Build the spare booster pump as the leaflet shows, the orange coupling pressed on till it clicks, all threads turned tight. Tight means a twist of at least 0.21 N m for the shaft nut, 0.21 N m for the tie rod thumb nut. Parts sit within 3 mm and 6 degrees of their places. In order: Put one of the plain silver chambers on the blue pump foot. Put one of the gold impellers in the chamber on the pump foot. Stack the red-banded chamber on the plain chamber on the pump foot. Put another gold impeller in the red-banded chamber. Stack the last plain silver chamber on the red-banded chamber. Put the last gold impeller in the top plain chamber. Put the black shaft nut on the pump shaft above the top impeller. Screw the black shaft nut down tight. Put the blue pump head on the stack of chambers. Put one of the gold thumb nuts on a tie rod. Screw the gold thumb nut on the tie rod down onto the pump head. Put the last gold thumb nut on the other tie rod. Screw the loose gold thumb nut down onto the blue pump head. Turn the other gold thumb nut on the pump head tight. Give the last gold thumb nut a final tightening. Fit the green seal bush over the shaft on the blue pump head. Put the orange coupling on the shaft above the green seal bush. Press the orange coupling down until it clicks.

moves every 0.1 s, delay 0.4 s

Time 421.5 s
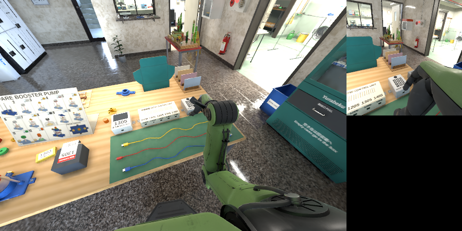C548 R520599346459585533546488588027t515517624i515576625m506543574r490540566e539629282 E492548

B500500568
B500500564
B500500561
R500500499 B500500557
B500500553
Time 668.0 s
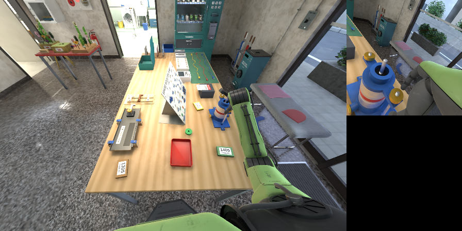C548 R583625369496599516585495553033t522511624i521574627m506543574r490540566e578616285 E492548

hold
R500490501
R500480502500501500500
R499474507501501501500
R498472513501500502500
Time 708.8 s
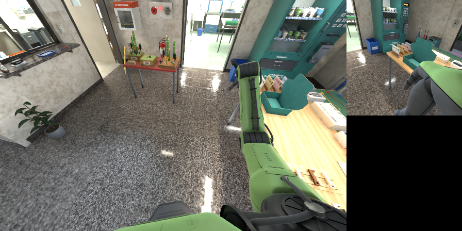C548 R587601393484590541593499537031t515515624i515578625m506543574r490540566e574601305 E492548

B563498458
B565497455
B568497454
B569497454
B571497454
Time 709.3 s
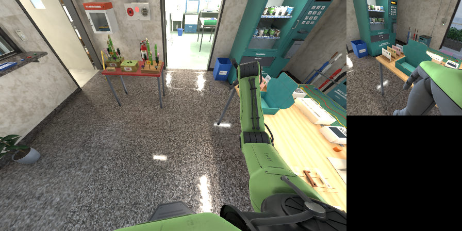C548 R587601393484590541593499537031t515515624i515578625m506543574r490540566e575601305 E492548

B572497452
B573496451
B574496450
B574496452
B574496452
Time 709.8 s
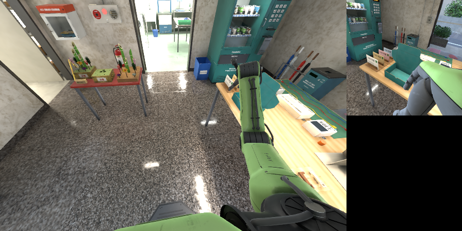C548 R587601393484590541593499537031t515515624i515578625m506543574r490540566e575601305 E492548

B574496452
B574496452
B573496452
B572496453
B571497455
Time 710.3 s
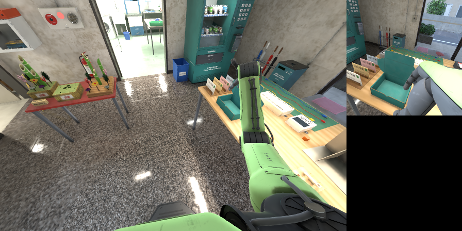C548 R587601393484590541593499537031t515515624i515578625m506543574r490540566e575601305 E492548

B569497456
B567497456
B566497457
B564497459
B561497461
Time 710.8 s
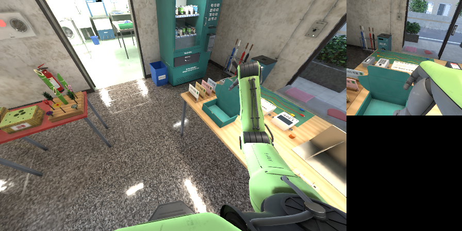C548 R587601393484590541593499537031t515515624i515578625m506543574r490540566e575601305 E492548

B558498464
B555498467
B552498467
B549498469
B545499473
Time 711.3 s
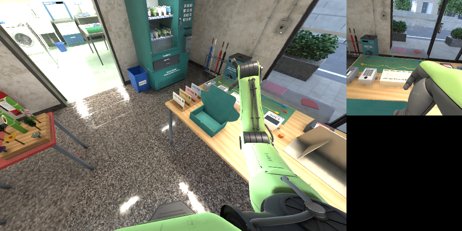C549 R587601393484590541593499537031t515515624i515578625m506543574r490540566e574601304 E492548

B541499475
R499499499 B538499477
B535499479
B530499483
R499500500 B526500485
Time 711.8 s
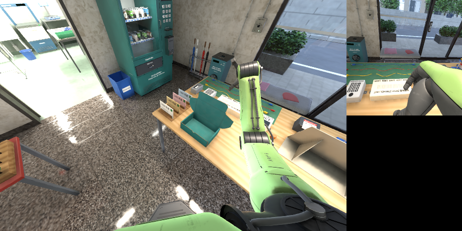C549 R587601393484590541593499537031t515515624i515578625m506543574r490540566e574601304 E492548

B521500489
B517500490
B513500492
B509500494
hold
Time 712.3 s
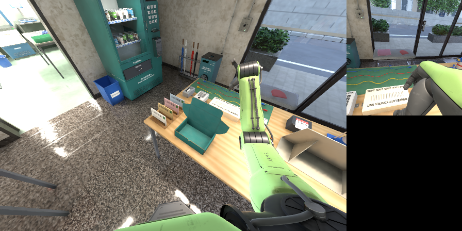C549 R587601393484590541593500537031t515515624i515578625m506543574r490540566e573601303 E492548

B505500492
B515500482
R501500500 B530499469
B542498459
R501504506 B552498451
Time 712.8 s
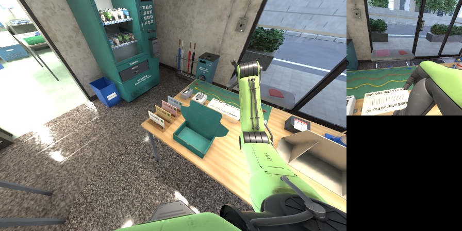C549 R587601393484590541593500537031t515515624i515578625m506543574r490540566e574601302 E492548

B558498447
B560497442
B559497441
B554497447
B545498455
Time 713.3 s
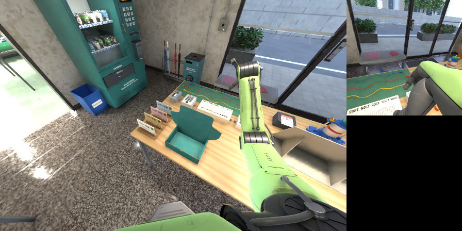C549 R587601393484590541593499537031t515515624i515578625m506543574r490540566e575601304 E492548

B534499466
B521499479
R499497496
hold
R499498497
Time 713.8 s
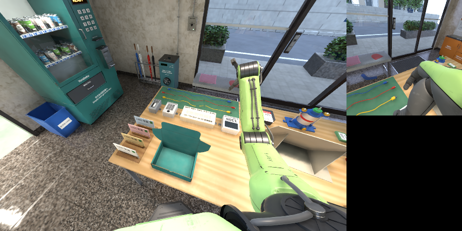C549 R587601393484590541593499537031t515515624i515578625m506543574r490540566e574601302 E492548

hold
hold
hold
hold
hold
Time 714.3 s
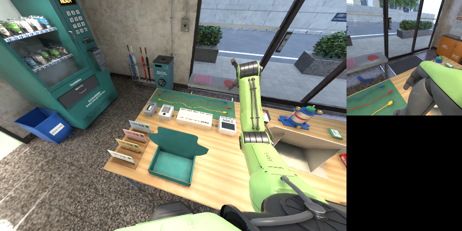C548 R587600393484590542593499537031t515515624i515578625m506543574r490540566e574601304 E492548

hold
hold
R505510495500503500500
R511520489500506500500
R516530483500508500500
